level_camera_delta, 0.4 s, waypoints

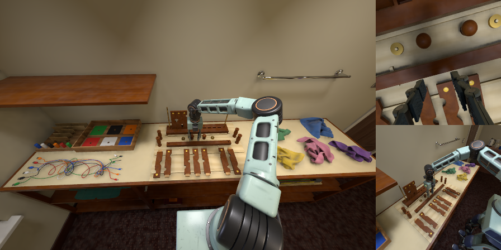R 46 700 572, 2 100 1, 100 -2 4, 48. Base. Camera 814, 0 70 71, 100 0 0

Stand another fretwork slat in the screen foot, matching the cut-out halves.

R508544479473500500500 B500500500
